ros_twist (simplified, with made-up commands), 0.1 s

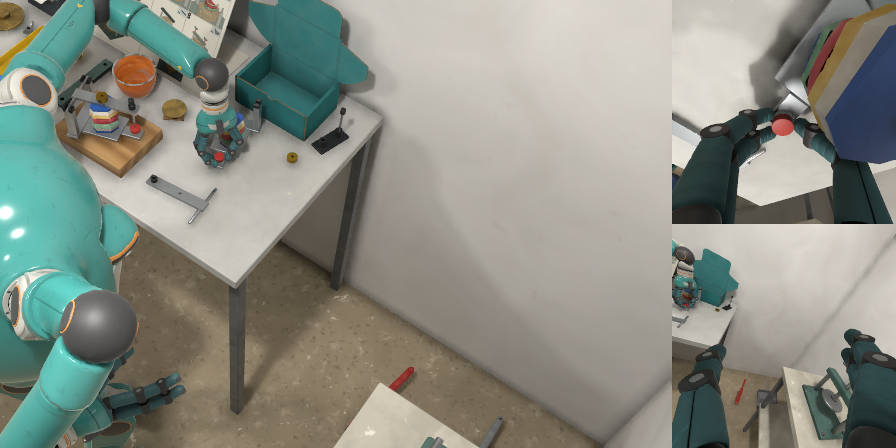R 155 -370 347, 90 42 -9, 40 -76 52, 126, tips 0 -75 146, 12 74 147, -12 74 147. L 416 259 30, 2 -17 -98, 100 2 1, 19, tips 0 19 146, 12 -19 147, -12 -15 147. Base. Camera 143 -971 1629, 25 51 -83, 95 -30 10

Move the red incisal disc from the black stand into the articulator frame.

right_twist: {linear: {x: 0.000, y: 0.000, z: 0.000}, angular: {x: 0.00, y: 0.00, z: 0.00}}
right_gripper: {position: 0.126}
right_thumb: {thumb_x: 0.000, thumb_y: 0.000, thumb_z: 0.000}
right_index: {index_x: 0.000, index_y: 0.000, index_z: 0.000}
right_middle: {middle_x: 0.000, middle_y: 0.000, middle_z: 0.000}
left_twist: {linear: {x: -0.001, y: 0.000, z: 0.089}, angular: {x: 0.00, y: 0.00, z: 0.00}}
left_gripper: {position: 0.034}
left_thumb: {thumb_x: 0.000, thumb_y: 0.078, thumb_z: 0.000}
left_index: {index_x: 0.000, index_y: -0.068, index_z: 0.000}
left_middle: {middle_x: 0.000, middle_y: -0.078, middle_z: 0.001}
cmd_vel: {linear: {x: 0.000, y: 0.000}, angular: {z: 0.00}}
